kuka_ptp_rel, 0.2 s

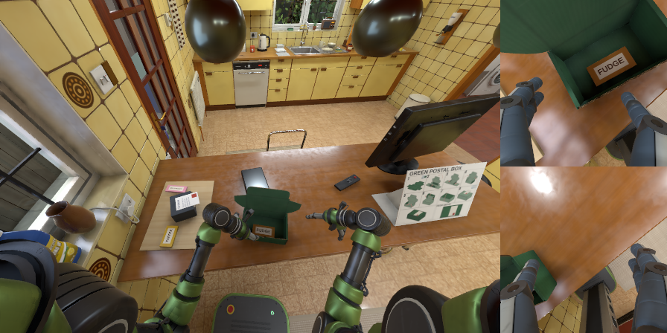R joints 27 -6 126 46 -103 108, 433 -300 125, 17 0 -99, -49 -87 -9, 126, tips 0 -75 145, 12 74 146, -12 74 147. L joints -18 -10 127 39 -104 72, 413 43 113, 44 -16 -89, -61 -77 -16, 114, tips 0 65 146, 12 -67 148, -12 -66 147. Torso joints 665. Base. Camera 111 5 840, 68 4 -74, 6 -100 0

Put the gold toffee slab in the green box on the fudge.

L: PTP_REL {A1 4.56, A2 -3.58, A3 2.30, A4 -5.08, A5 -2.77, A6 -18.00}
L: GRIP(111.3)
L: SET_index({index_x 0.0, index_y 1.3, index_z -1.3})
L: SET_middle({middle_x 0.0, middle_y 1.5, middle_z -0.9})
